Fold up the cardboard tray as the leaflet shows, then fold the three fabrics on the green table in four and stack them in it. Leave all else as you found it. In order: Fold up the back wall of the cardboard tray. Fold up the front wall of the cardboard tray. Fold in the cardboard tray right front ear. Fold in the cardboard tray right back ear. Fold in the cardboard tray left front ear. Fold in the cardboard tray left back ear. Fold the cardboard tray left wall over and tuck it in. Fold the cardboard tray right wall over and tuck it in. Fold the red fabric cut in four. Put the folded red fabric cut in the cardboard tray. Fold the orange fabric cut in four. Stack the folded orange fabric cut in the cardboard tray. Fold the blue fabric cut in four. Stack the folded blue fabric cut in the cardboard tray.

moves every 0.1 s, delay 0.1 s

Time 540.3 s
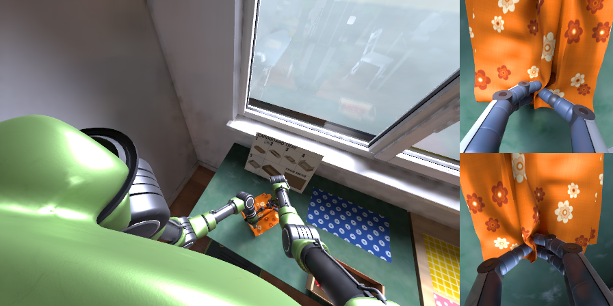C556 R570750314492600497454498589000t500487643i512502645m488504644e560649258 L533750295507600506546502411001t500512642i512500645m488488642e455659264

R500484498504500502500 L499484498503500502500t500476488
R501477499505500502500 L499477498505500503500
R501472498507500503500 L499472498507500504500t500476487
R500471498508500504500 L499471498508500504500m500508497
R500478498 L500478498506500503500i500524487
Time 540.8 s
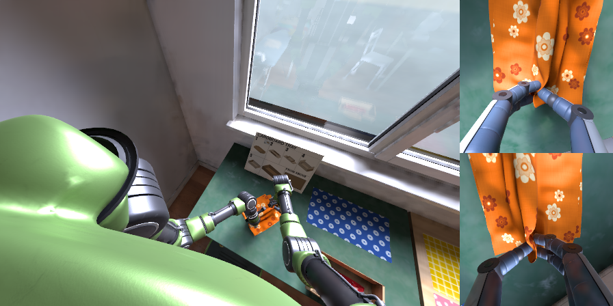C556 R570740314487599506454489588000t500487643i512502645m488504644e559654246 L532740295503599514546511412000t500511643i512499646m488489642e451659262

R500488498504500502500 L500489499504500502500
L500497499
hold
R500500500 Lt500476487
hold
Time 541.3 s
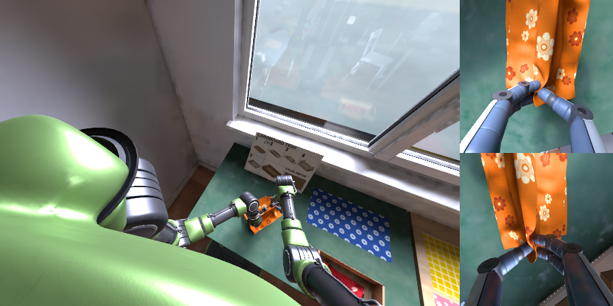C556 R570738314486599508454486588000t500487643i512502645m488504644e559655243 L533738295502599517546514412000t500510643i512498646m488490642e450658261

hold
Lt500476486m500508497
hold
L499500499
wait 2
R500490499503500502500 L500491498503500502500
R500481498507500504500 L500481498507500504500
